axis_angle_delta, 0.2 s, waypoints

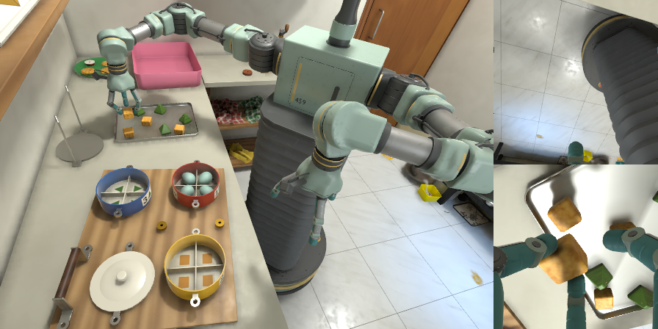R 278 -645 124, 0 -1 -100, -99 16 0, 45, tips 0 -27 147, 30 18 146, -25 15 148. L 438 113 238, 0 0 -100, 0 -100 0, 142, tips 0 82 147, 71 -41 147, -71 -41 147. Base. Camera 870 133 732, -67 -29 -69, -48 87 10

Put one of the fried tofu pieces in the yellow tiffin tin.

right position: 3.6 5.6 0.3; rotation: 0.18 -0.02 0.98 3.0; gripper: 4.3; thumb: 0.0 0.2 0.0; index: 0.0 0.0 0.0; middle: 0.2 -0.2 -0.1
left position: 0.0 0.0 0.0; rotation: -0.52 -0.85 -0.06 0.1
base: 0.0 0.0 0.0
